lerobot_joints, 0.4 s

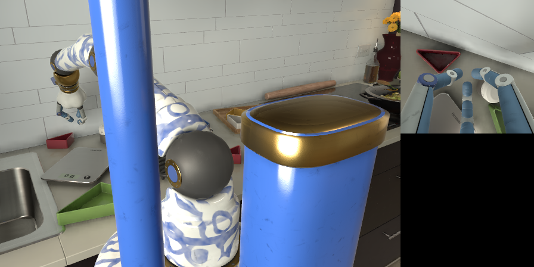R joints -6 62 4 44 -20 48 118, 813 53 103, 49 -12 -86, -20 -98 3, 18, tips 0 -17 146, 14 9 147, -14 9 146. Torso joints 590. Base. Camera -369 254 500, 79 -47 -38, -51 -86 -1
{"j1.pos": -6.0, "j2.pos": 61.5, "j3.pos": 4.4, "j4.pos": 43.6, "j5.pos": -19.7, "j6.pos": 47.7, "j7.pos": 117.8, "grip.pos": 13, "thumb_x.pos": 0.0, "thumb_y.pos": -17.3, "thumb_z.pos": 146.4, "index_x.pos": 14.5, "index_y.pos": 8.7, "index_z.pos": 146.8, "middle_x.pos": -14.5, "middle_y.pos": 8.5, "middle_z.pos": 146.2, "t1.pos": 590.0, "forward.pos": 0.0, "left.pos": 0.0, "turn_left.pos": 0.0}

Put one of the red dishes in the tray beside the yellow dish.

{"j1.pos": -9.4, "j2.pos": 66.4, "j3.pos": 0.7, "j4.pos": 37.2, "j5.pos": -16.9, "j6.pos": 47.5, "j7.pos": 134.7, "grip.pos": 13, "thumb_x.pos": 0.0, "thumb_y.pos": -17.8, "thumb_z.pos": 146.8, "index_x.pos": 14.4, "index_y.pos": 8.5, "index_z.pos": 146.8, "middle_x.pos": -14.7, "middle_y.pos": 8.5, "middle_z.pos": 146.2, "t1.pos": 590.0, "forward.pos": 0.0, "left.pos": -0.2, "turn_left.pos": 0.0}
